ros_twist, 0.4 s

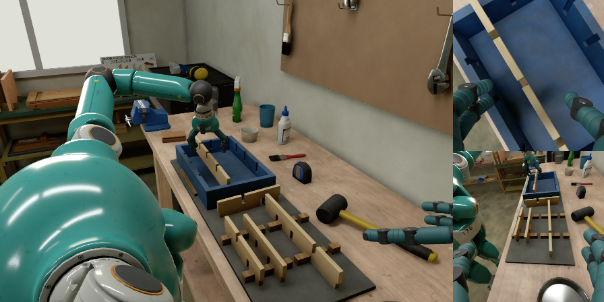R 461 -241 305, -17 87 -46, 99 13 -11, 126, tips 0 -75 146, 12 74 147, -12 74 147. L 399 497 136, 18 30 -94, 82 -57 -3, 85, tips 0 51 146, 12 -50 147, -12 -50 147. Base. Camera 45 -535 637, 34 84 -43, 92 -38 -1

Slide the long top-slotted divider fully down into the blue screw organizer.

right_twist: {linear: {x: 0.000, y: 0.000, z: 0.000}, angular: {x: 0.00, y: 0.00, z: 0.00}}
right_gripper: {position: 0.126}
right_thumb: {thumb_x: 0.000, thumb_y: 0.000, thumb_z: 0.000}
right_index: {index_x: 0.000, index_y: 0.000, index_z: 0.000}
right_middle: {middle_x: 0.000, middle_y: 0.000, middle_z: 0.000}
left_twist: {linear: {x: -0.005, y: 0.001, z: 0.000}, angular: {x: -0.21, y: 0.17, z: -0.68}}
left_gripper: {position: 0.085}
left_thumb: {thumb_x: 0.000, thumb_y: 0.000, thumb_z: 0.000}
left_index: {index_x: 0.000, index_y: 0.000, index_z: 0.000}
left_middle: {middle_x: 0.000, middle_y: 0.000, middle_z: 0.000}
cmd_vel: {linear: {x: 0.000, y: 0.000}, angular: {z: 0.000}}
